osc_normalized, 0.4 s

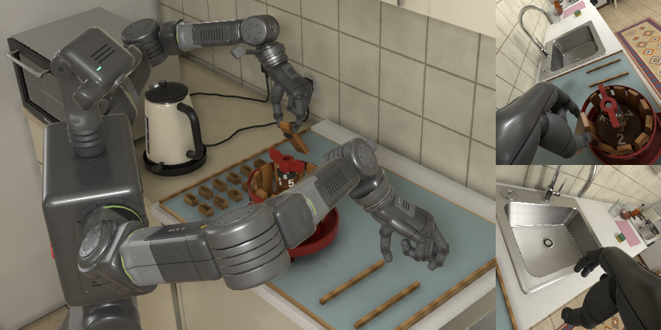R 511 -262 265, 0 0 -100, 91 -42 0, 60, tips 15 9 124, 24 84 125, 6 84 125, -10 40 66, -21 39 59. L 419 250 270, -14 -13 -98, -64 76 -1, 14, tips 15 -26 124, 15 -64 125, 7 -45 63, -10 -42 56, -22 -41 51. Base. Camera 70 -1318 1186, 13 83 -53, 98 -20 -7

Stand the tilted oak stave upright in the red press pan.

[-0.002, 0.001, 0.001, 0.000, 0.000, 0.000, -0.25, 0.000, 0.000, 0.000, 0.000, 0.000, 0.000, 0.000, 0.000, 0.000, 0.000, 0.000, 0.000, 0.000, 0.000, 0.000, -0.328, 0.357, -0.182, -0.257, 0.346, -0.154, 1.00, 0.000, 0.000, 0.000, 0.000, 0.000, 0.000, 0.000, 0.000, 0.000, 0.000, 0.000, 0.000, 0.000, 0.000, 0.000, 0.000, 0.000, 0.000]
